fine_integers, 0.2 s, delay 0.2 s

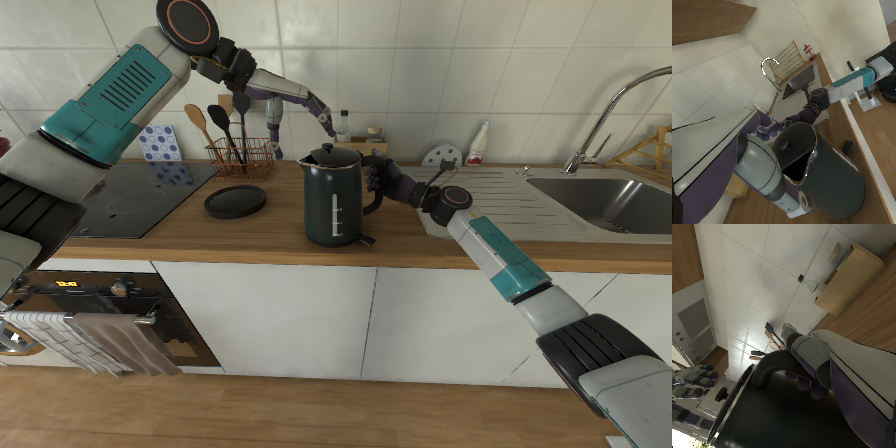R 662 -38 1071, -15 97 21, 99 16 -5, 0, tips 53 100 78, 21 42 84, 5 38 78, -11 34 72, -28 45 80. L 595 80 1158, 10 -24 -97, -36 89 -26, 93, tips 15 10 122, 21 -103 119, 4 -105 123, -13 -106 119, -28 -102 98. Camera 144 4 1284, 81 3 -58, 4 -100 0
66233,-3843,107066,-9796,-10798,-11390,0,5344,9985,7761,2134,4177,8450,500,3754,7807,-1124,3404,7173,-2837,4491,7989,59486,7960,115830,-5874,30069,-3999,9310,1499,977,12201,2125,-10343,11904,400,-10528,12283,-1254,-10559,11938,-2836,-10153,9841

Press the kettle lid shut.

66212,-3934,107115,-9671,-10663,-11432,0,5404,9975,7766,2140,4082,8147,502,3727,7396,-1127,3413,6787,-2838,4369,7737,59063,8843,113652,-5873,30086,-3972,9310,1499,977,12201,2125,-10341,11905,400,-10492,12290,-1254,-10561,11937,-2835,-10151,9841
